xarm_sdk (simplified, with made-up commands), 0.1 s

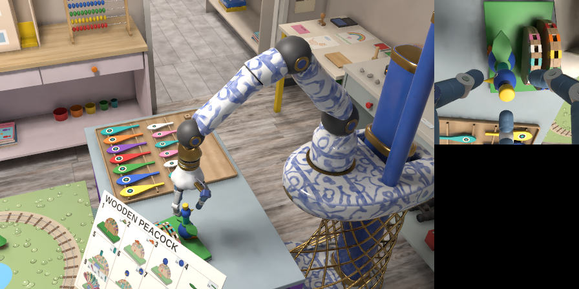R 568 40 163, 8 1 -100, 95 -31 8, 59, tips 0 -38 147, 32 18 146, -33 18 147. Base. Camera 836 960 1140, -29 -73 -62, -94 35 2
arm.set_servo_cartesian([568.2, 40.2, 162.8, 175.6, -1.8, 72.2])
arm.set_gripper_position(351)
arm.move_thumb(0.0, -37.6, 146.7)
arm.move_index(32.3, 18.4, 146.4)
arm.move_middle(-32.6, 18.2, 146.9)
base.move(0.0, 0.0, 0.0)

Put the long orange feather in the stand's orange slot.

arm.set_servo_cartesian([567.9, 39.3, 166.5, 175.6, -1.3, 72.2])
arm.set_gripper_position(354)
arm.move_thumb(0.0, -37.4, 146.7)
arm.move_index(32.7, 18.2, 147.2)
arm.move_middle(-32.7, 18.4, 146.9)
